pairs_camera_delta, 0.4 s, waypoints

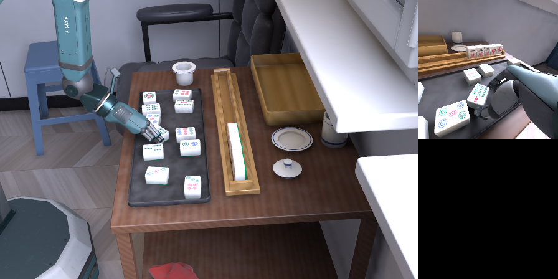R -148 -11 1304, 43 44 79, 68 42 -61, 32, tips 15 13 125, 15 76 126, 7 43 67. Camera 779, -3 -81 -59

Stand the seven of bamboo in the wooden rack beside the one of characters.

position x=+7 y=-15 z=-14 rotation rx=-23.2 ry=-30.8 rz=-4.5 grip=-14 thumb thumb_x=+0 thumb_y=+5 thumb_z=+0 index index_x=+1 index_y=-6 index_z=-1 middle middle_x=+0 middle_y=+0 middle_z=+0
